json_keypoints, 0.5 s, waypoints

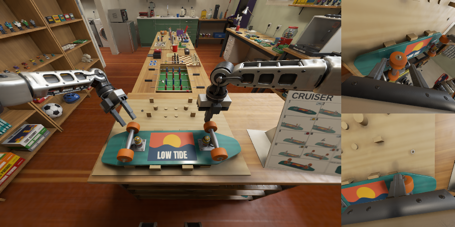R 454 -160 102, 0 0 -100, 0 -100 0, 0. L 444 182 109, -48 -56 -67, -2 -77 64, 63. Base. Head 0 45. Camera 121 0 472, 71 0 -71, 0 -100 0
{"right": {"points": [454.0, -160.5, 221.8, 454.0, -150.4, 101.8, 454.0, -170.4, 101.8]}, "left": {"points": [502.6, 248.7, 189.7, 443.9, 150.2, 135.3, 445.1, 213.4, 82.2]}, "base": [0.0, 0.0, 0.000], "head": [-0.002, 0.786]}

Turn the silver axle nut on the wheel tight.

{"right": {"points": [453.5, -177.6, 219.2, 453.5, -167.1, 99.3, 453.5, -187.1, 99.2]}, "left": {"points": [502.7, 248.7, 189.9, 444.0, 150.2, 135.5, 445.2, 213.4, 82.4]}, "base": [-0.1, 0.0, 0.000], "head": [-0.004, 0.784]}
